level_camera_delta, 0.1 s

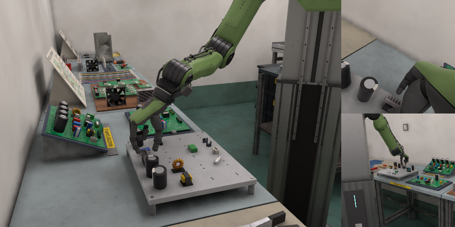R -74 364 763, 3 99 -11, -96 0 -29, 18, tips 15 23 125, 15 70 125, 6 44 74, -10 40 66. Base. Camera 414, -1 33 94, 100 2 0

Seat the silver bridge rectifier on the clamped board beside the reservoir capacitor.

R500501500500500500499t500500499i500500500m500500501r500500500
